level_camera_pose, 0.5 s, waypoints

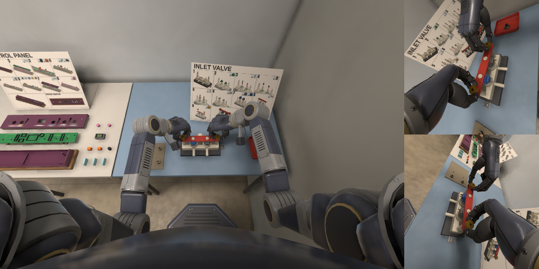R 69 688 356, 0 100 0, -96 0 27, 16, tips 15 30 124, 24 61 126, 6 61 125, -10 41 58, -21 40 53. L -86 688 353, 0 100 -1, -71 0 -70, 15, tips 15 -31 124, 25 -61 126, 6 -62 125, -10 -41 57, -21 -41 52. Base. Head 0 62. Camera 817, 0 88 47, 100 0 0
R517672339500600500404500527016t500500500i500500500m500500500r500500500l500500500 L478672338500600499429500430015t500500500i500500500m500500500r500500500l500500500 B500500500 E500500

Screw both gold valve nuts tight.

R517672339500600499461501592000t503520493i498487495m499492496r500501498l500500499 L478672338500600500401500513000t502482494i497513495m500507496r499498498l500499499 E499500
